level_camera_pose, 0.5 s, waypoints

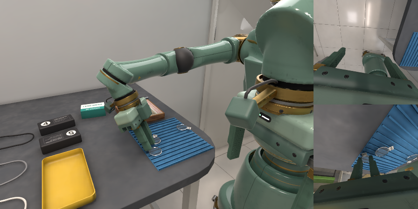R -25 328 447, 40 90 -15, 33 1 94, 18. L 157 222 218, 0 100 0, -33 0 94, 110. Camera 358, 0 42 91, 100 1 0
R494582362540590485533501594018 L539555304500600500467500594110

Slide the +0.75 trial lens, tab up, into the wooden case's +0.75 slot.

R494585362540590485533501594018
